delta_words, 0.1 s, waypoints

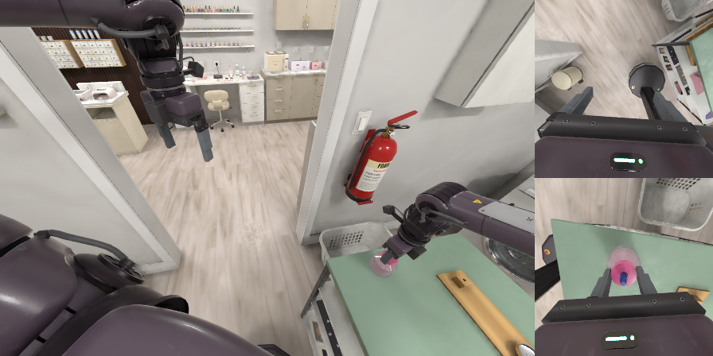R 405 585 269, 0 100 0, 91 0 42, 43. L -184 221 353, 0 100 0, 88 0 -47, 110. Base. Camera 1533, 0 66 75, 100 0 0

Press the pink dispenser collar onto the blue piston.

R right 0 tipright 1 open 13 L right 0 tipaway 0 B500500500
